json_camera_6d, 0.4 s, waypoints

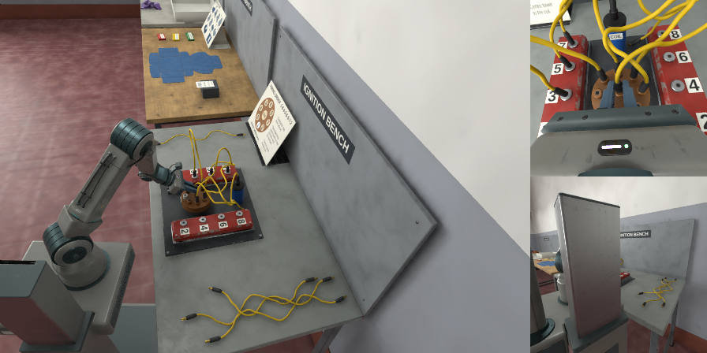R -310 56 1429, 67 35 65, 27 70 -66, 14. Base. Camera 1210, 9 -70 -71
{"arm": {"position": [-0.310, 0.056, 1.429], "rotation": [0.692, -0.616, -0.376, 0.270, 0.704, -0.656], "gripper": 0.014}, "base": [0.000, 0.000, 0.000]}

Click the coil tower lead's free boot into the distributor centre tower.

{"arm": {"position": [-0.312, 0.064, 1.437], "rotation": [0.703, -0.611, -0.363, 0.270, 0.702, -0.659], "gripper": 0.000}, "base": [0.000, 0.000, 0.000]}
